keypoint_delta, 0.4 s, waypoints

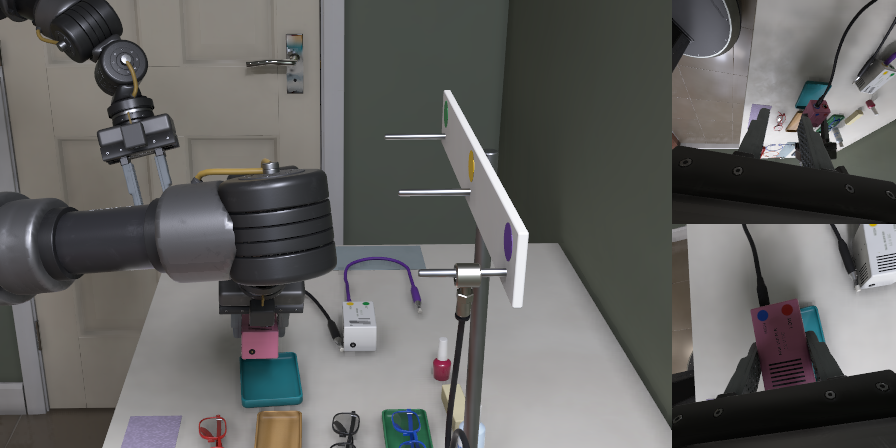R -107 638 1156, -9 86 50, 99 4 12, 50. L -274 510 1315, 25 86 -43, 97 -22 13, 35. Camera 730, 0 38 92, 100 0 0

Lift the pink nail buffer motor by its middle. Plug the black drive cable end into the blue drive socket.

R507550494518503501499496499 L498497502499501500499500500
